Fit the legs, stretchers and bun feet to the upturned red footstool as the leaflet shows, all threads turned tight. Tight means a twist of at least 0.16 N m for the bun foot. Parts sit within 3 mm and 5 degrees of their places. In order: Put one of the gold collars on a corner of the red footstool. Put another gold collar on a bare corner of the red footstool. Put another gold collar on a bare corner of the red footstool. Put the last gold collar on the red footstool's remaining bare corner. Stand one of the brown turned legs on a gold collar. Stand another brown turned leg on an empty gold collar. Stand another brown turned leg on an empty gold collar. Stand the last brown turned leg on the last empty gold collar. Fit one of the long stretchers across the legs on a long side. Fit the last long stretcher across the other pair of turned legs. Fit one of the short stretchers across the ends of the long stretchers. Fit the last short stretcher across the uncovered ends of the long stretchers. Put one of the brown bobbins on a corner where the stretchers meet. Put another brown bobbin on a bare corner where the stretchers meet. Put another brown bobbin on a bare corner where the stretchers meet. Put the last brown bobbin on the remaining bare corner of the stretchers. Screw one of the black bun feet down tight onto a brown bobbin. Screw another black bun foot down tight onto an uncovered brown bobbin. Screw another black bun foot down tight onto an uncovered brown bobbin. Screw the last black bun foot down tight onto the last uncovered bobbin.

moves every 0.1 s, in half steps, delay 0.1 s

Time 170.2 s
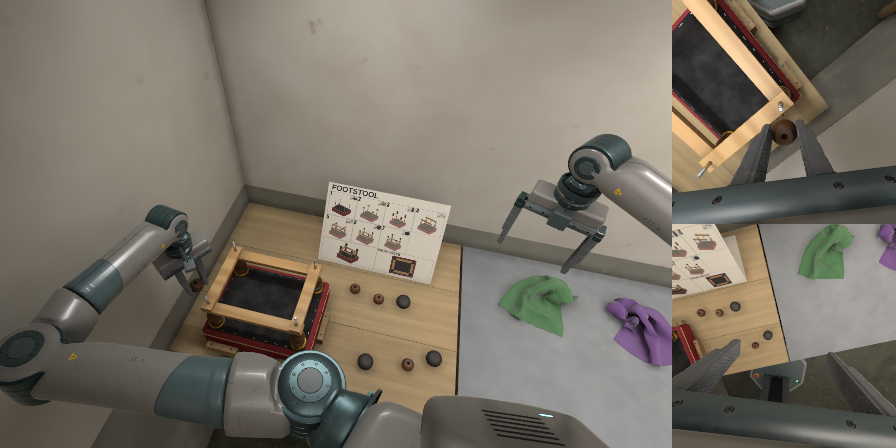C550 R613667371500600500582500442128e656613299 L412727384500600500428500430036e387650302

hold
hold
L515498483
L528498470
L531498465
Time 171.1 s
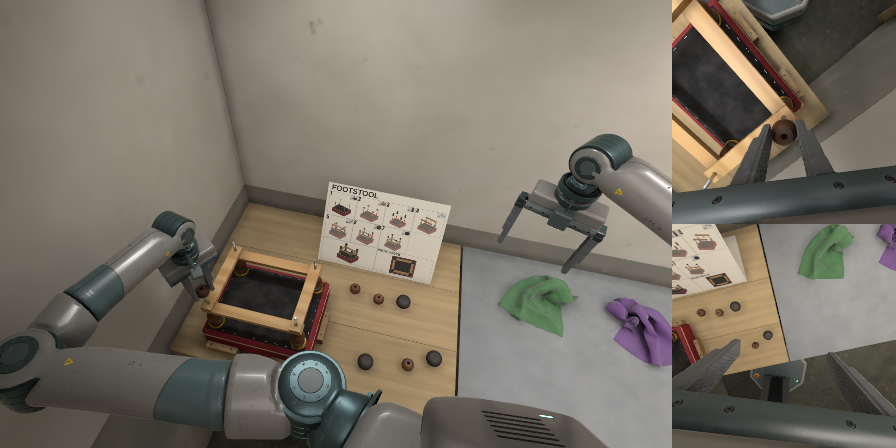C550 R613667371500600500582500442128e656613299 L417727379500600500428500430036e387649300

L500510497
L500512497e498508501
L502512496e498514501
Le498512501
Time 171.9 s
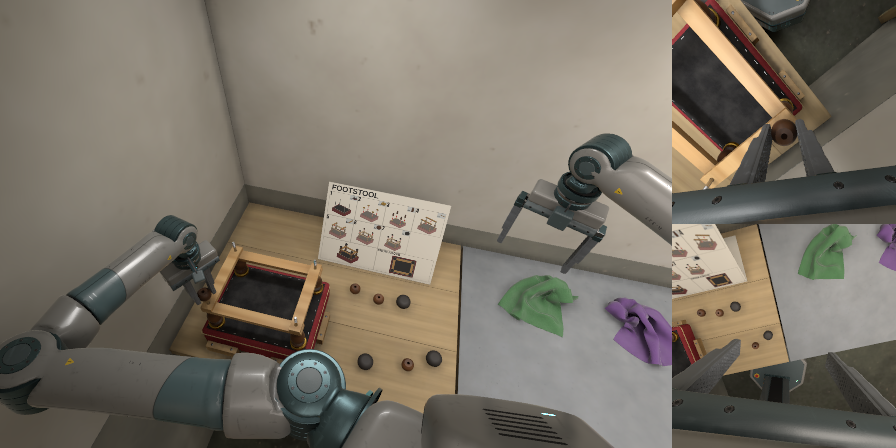C550 R613667371500600500582500442128e657613299 L417731378500600500428500430036e387651300

L500510497
L500522497
L500534497
L500540497
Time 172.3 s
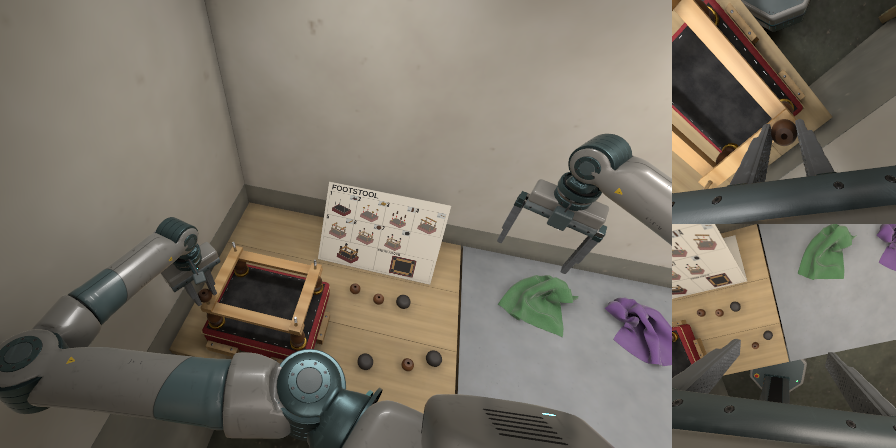C550 R613667371500600500582500442128e657613299 L417733379500600500428500430036e387651300

L500536497
L500528497502500499514
L500514497
hold
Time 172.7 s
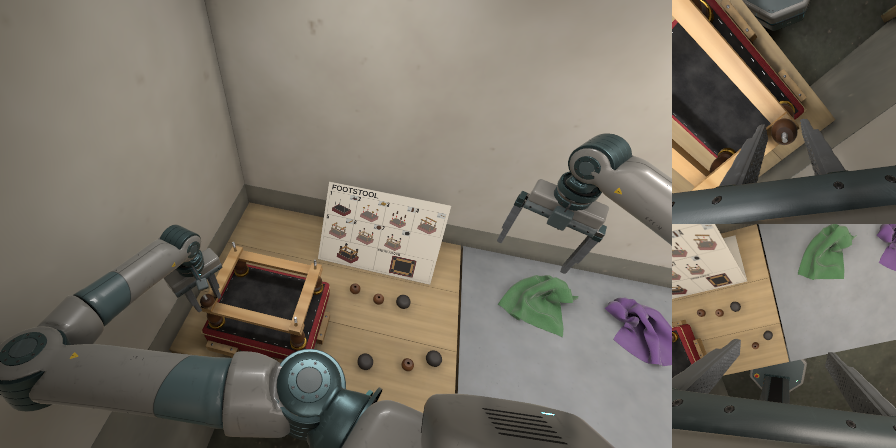C550 R613667371500600500582500442128e657613299 L417739379500600500428500430050e387652301

hold
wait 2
L500478497
L500452497e499494493
L502416496e500488490
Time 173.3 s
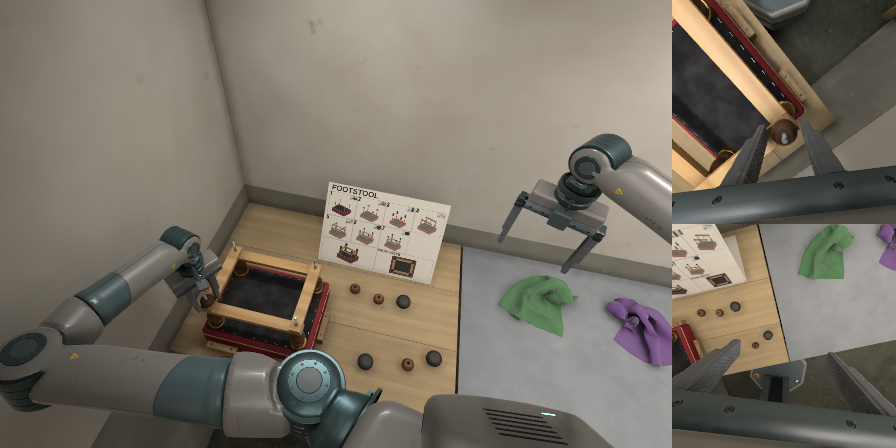C550 R613667371500600500582500442128e657613299 L417739379500600500428500430050e387651301

L502394496e500488490
L502396496
L502418496
L502450496
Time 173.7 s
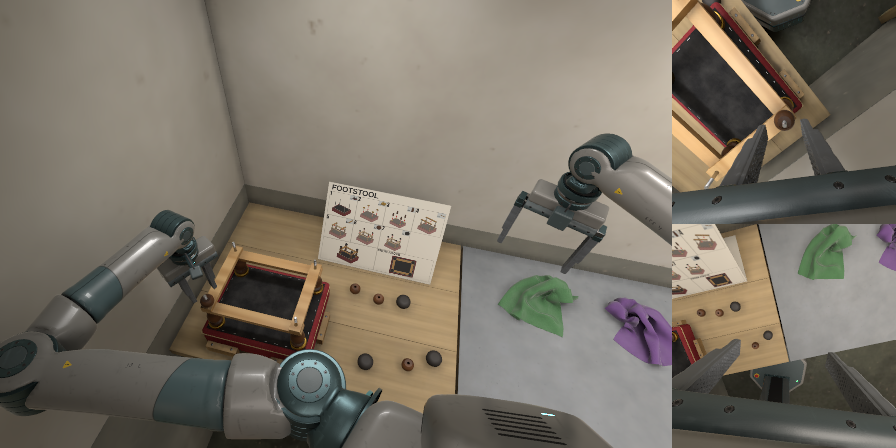C550 R613667371500600500582500442128e657613299 L417724379500600501428501430050e387649299

L500476497
hold
hold
hold
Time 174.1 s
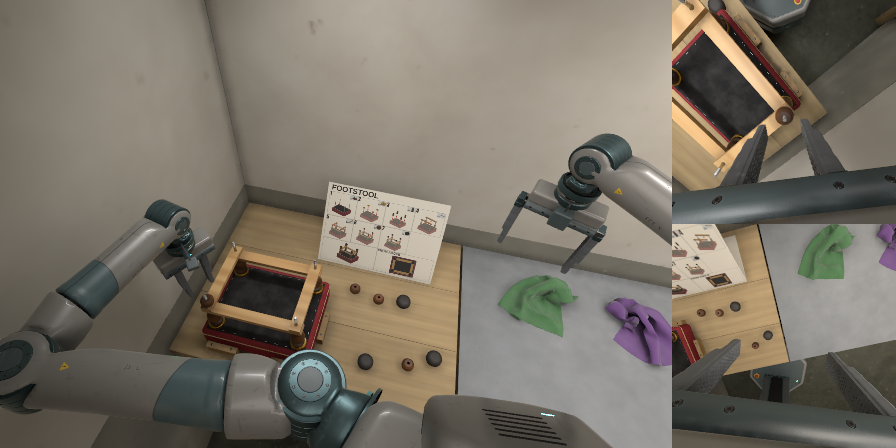C550 R613667371500600500582500442128e656613299 L417718379500600500428500430050e387648298

hold
B501496502
B502486508
B504471517
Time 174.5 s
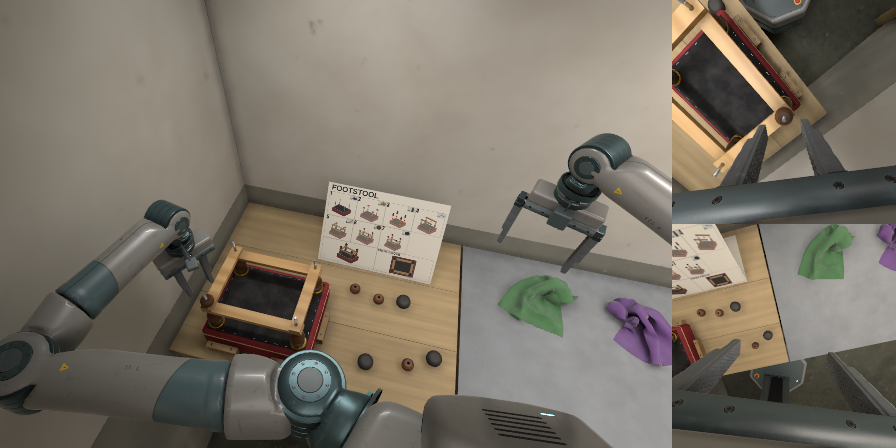C550 R613667372500600500582500443128e657613299 L417718378500600500429500430050e388648298

B507458525
B509448530
B510444532
B510444532
